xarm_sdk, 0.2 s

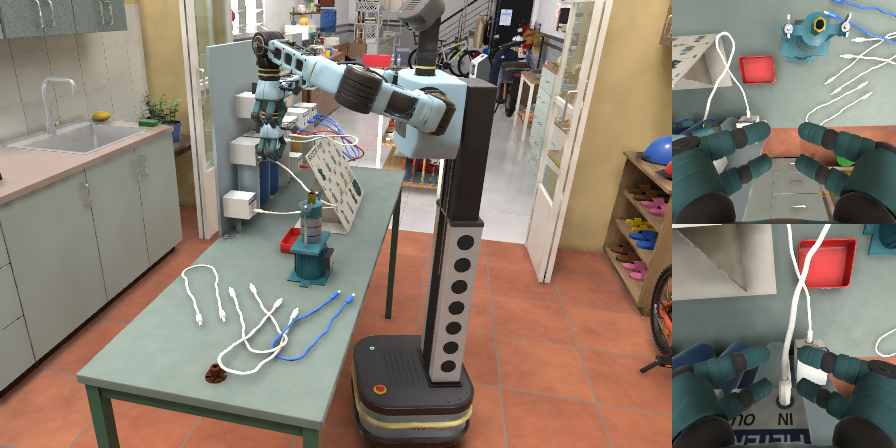R 524 -32 244, 0 0 -100, 28 96 0, 22, tips 19 -19 109, 19 19 109, -19 20 109, -19 -19 109. L 513 182 399, 1 0 -100, 30 95 0, 23, tips 19 20 109, 19 -19 109, -19 -19 109, -19 19 109. Base. Camera 415 1580 722, -6 -92 -40, -100 5 3
right.set_servo_cartesian([523.5, -31.9, 243.7, 179.8, 0.0, 163.7])
right.set_gripper_position(171)
right.move_thumb(18.8, -19.4, 109.2)
right.move_index(18.6, 19.3, 109.1)
right.move_middle(-18.6, 19.7, 109.3)
right.move_ring(-18.6, -19.3, 109.5)
left.set_servo_cartesian([513.4, 181.8, 399.4, 179.7, 0.6, 162.4])
left.set_gripper_position(173)
left.move_thumb(18.5, 19.6, 108.8)
left.move_index(18.6, -19.4, 109.3)
left.move_middle(-18.6, -19.1, 109.3)
left.move_ring(-18.6, 18.9, 109.2)
base.move(0.0, 0.0, 0.0)

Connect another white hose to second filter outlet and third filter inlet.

right.set_servo_cartesian([497.9, -25.6, 273.1, 179.9, -0.1, 163.7])
right.move_thumb(18.8, -19.3, 109.2)
right.move_index(18.6, 19.7, 109.1)
right.move_middle(-18.6, 18.8, 109.2)
right.move_ring(-18.6, -19.5, 109.1)
left.set_servo_cartesian([513.6, 181.7, 399.2, 179.7, 0.6, 162.4])
left.set_gripper_position(176)
left.move_thumb(18.5, 19.8, 109.2)
left.move_index(18.6, -19.6, 108.9)
left.move_middle(-18.6, -19.5, 109.4)
left.move_ring(-18.6, 18.8, 109.2)
base.move(-0.1, 0.0, 0.0)
